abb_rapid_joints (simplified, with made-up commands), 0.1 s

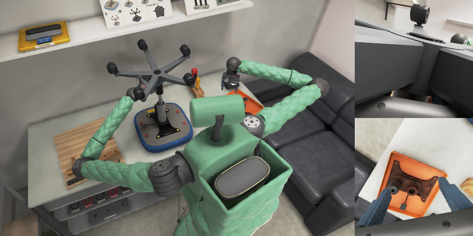R joints 89 92 -83 130 -86 94 -91, 514 -506 1121, 0 0 -100, 76 64 0, 82. L joints 61 37 -57 116 111 -22 -35, 712 -91 1272, 14 -99 7, -99 -14 -1, 49. Torso joints 740. Base. Camera -407 455 2251, 58 -34 -74, -53 -85 -3
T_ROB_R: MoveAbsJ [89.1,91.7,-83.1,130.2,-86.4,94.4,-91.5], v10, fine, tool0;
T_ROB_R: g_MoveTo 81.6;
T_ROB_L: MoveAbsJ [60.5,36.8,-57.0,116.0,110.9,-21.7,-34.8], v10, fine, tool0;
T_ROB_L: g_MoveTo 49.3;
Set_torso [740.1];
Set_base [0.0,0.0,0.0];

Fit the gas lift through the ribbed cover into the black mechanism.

T_ROB_R: MoveAbsJ [89.1,91.8,-83.1,130.3,-86.5,94.4,-91.5], v10, fine, tool0;
T_ROB_L: MoveAbsJ [57.1,36.4,-56.7,115.6,111.2,-22.1,-38.0], v200, fine, tool0;
T_ROB_L: g_MoveTo 39.5;
